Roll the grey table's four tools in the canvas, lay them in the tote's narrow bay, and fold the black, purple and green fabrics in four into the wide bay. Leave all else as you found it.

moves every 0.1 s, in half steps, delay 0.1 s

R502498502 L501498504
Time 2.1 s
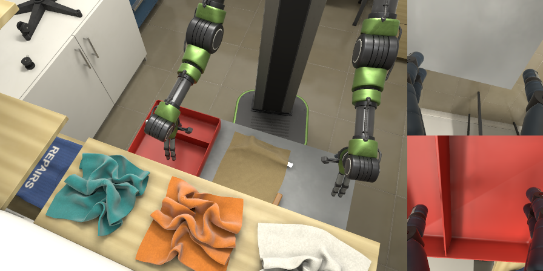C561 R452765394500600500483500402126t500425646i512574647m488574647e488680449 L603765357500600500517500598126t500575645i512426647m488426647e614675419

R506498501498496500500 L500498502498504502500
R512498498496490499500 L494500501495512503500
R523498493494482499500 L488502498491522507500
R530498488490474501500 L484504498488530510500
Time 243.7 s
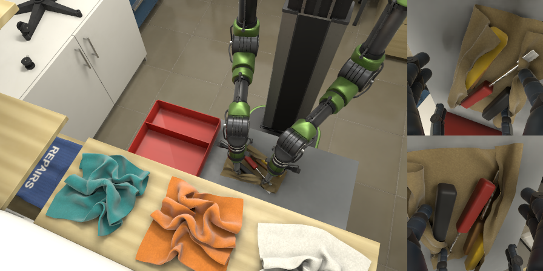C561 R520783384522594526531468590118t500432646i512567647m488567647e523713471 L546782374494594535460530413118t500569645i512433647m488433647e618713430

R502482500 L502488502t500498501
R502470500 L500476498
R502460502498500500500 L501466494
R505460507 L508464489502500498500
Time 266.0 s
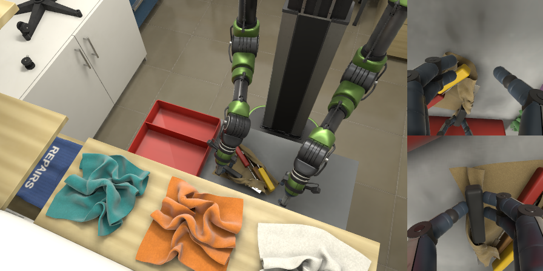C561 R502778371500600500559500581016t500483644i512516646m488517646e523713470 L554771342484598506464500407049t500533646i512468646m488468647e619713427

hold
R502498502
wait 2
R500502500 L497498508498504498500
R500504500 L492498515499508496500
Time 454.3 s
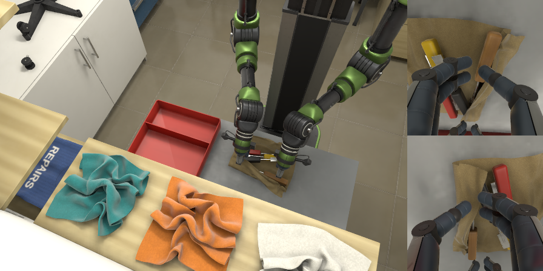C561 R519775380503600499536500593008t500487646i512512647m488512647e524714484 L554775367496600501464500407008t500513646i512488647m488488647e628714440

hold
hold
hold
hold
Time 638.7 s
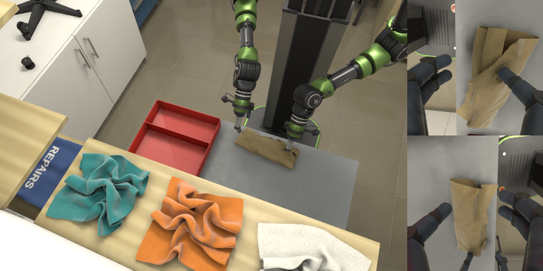C561 R520767415505600492536505593062t500460645i512539647m488539646e524693520 L567776398498600504464503407062t500540645i512461647m488461647e648699450

L514506516485500506500
L512506516485500506500
L512508514485500506500
L510510514485500506500
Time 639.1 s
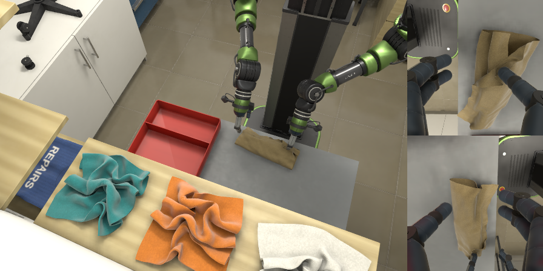C561 R520767415505600492536505593062t500460645i512539647m488539646e524693520 L569777401494600495464493407062t500540645i512461647m488461647e655698451

L512512514485498506500
L512512514485498506500
L510512514485498506500
L510514514485500504500
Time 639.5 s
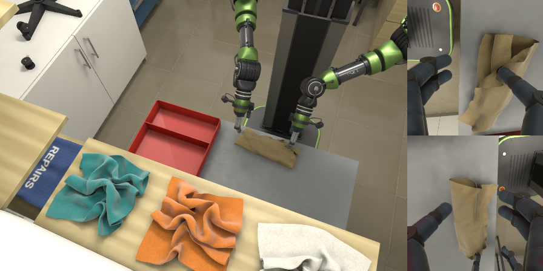C561 R520767415505600492536505593062t500460645i512539647m488539646e524693520 L571779403490598485466483408062t500540645i512461647m488461647e660696448

L508514511485500504500
L508516511487500504500t500499500
L508520511487500504500
L506520511489500504500
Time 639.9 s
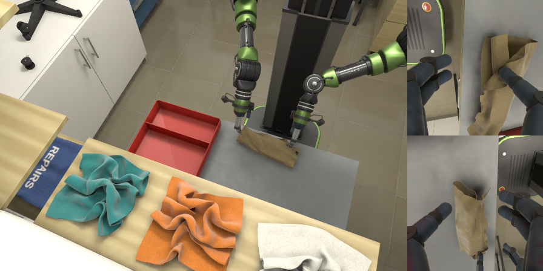C561 R520767415505600492536505593062t500460645i512539647m488539646e524693520 L572781405487596476466473410063t500541645i512461647m488461647e662695444

L503514508491500505500
L501508506493500503500
L501504504496500501500
hold
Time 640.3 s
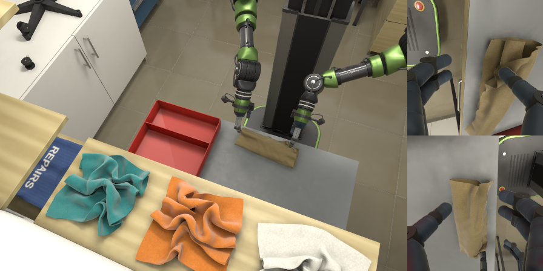C561 R520767415505600492536505593062t500460645i512539647m488539646e524693520 L573784406485594471467467411062t500540645i512461647m488461647e663695441

hold
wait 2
R498494502502502500500 L504506503
R493488503504502503500 L509512505
R491484505506504503500 L513514506
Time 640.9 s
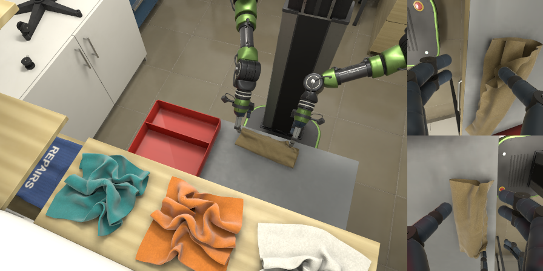C561 R520767415505600493537505593062t500460645i512539647m488539646e524693520 L573784406485594471467467412062t500540645i512461647m488461647e663695440

R491484505508504503500 L518512505
R491484505508504503500 L520508503
R491484505505504505500 L520504501
R491484505505504505500 L522502501
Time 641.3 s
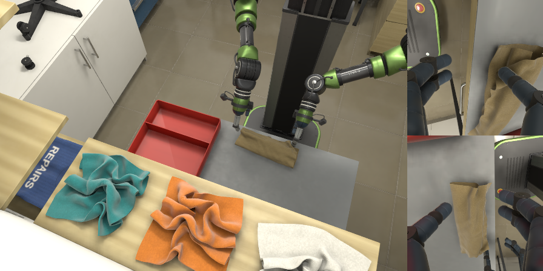C561 R518764416503600497539502592062t500460645i512539647m488539646e525694519 L576786407485594470467467412062t500540645i512461647m488461647e664695439

R491482507506506503500t500504500i500496500m500496500 L520500499
R482478512506510503500t500508500i500493500m500493500 L520494499t500495500i500504500m500504500
R471472518502516502500t500505500i500496500m500496500 L519488495502500498500t500498500i500502500m500502500
R456462526500526500500i500497500m500498500 L521480493506500499500t500494499i500505499m500505499
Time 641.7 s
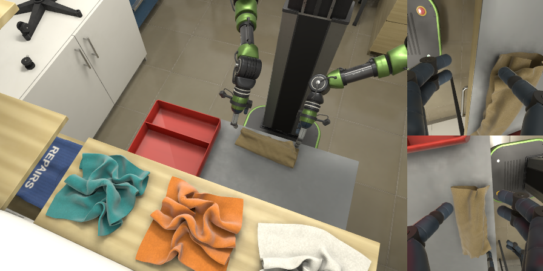C561 R516761417501600500542500591056t500463645i512536647m488536646e525694519 L580786406485594471467467412061t500540645i512461647m488462647e667694440

R444454534500534500500t500504500i500495500m500495500 L522472489508500497500t500501500i500500499m500500499
R433458541500538500500 L518468485508500497500t500501500i500499500m500499500
R426470548502540500500t500505500i500495500 L513464480509500495500i500498500
R422482549502542500500 L504464476509500495500
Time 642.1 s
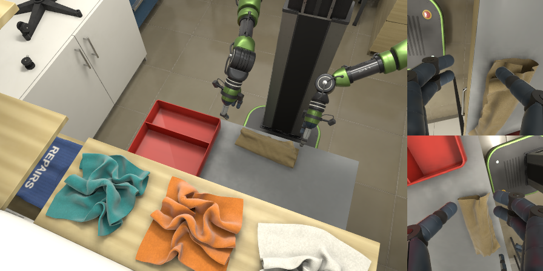C561 R507753423501600499558500581046t500468645i512531647m488531646e531692522 L583782405486596475466472410056t500537645i512464646m488464646e671691446

R420488549502542502500t500510498i500492498m500493499 L498464473509500495500
R420490549502540502500t500502500i500497500m500498500 L492466471509500495500
R423492545500538502500t500499500i500501500 L490464470509500495500
R442494534500528502500t500496501 L490464470509500495500
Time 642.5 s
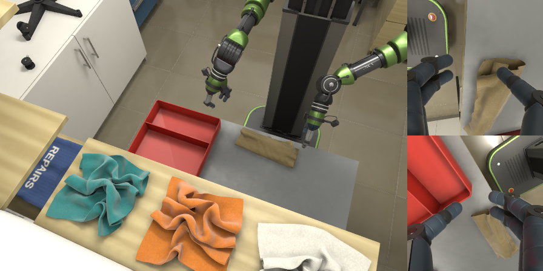C561 R494751432501600500577499564033t500475644i512525646m488526646e544691520 L584776400489597480466478409058t500538645i512463646m488463647e669691455

R467496517500516502500i500502500 L492468475509500495500
Rm500501500 L494478483
hold
hold
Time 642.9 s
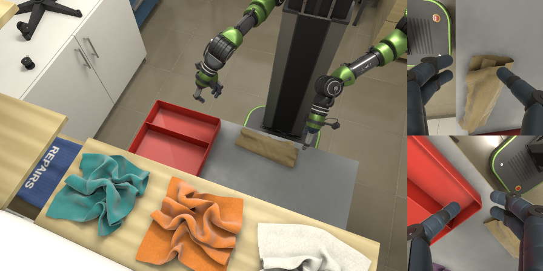C561 R486750436500600499584500554039t500471645i512528646m488527646e550691516 L582770396492599485465483408058t500538645i512463646m488463647e665692460

hold
R494504483 L501498496502500500500
R483508465502502500500 L499496492502500498500
R468512443502506500500 L500494486505500497500
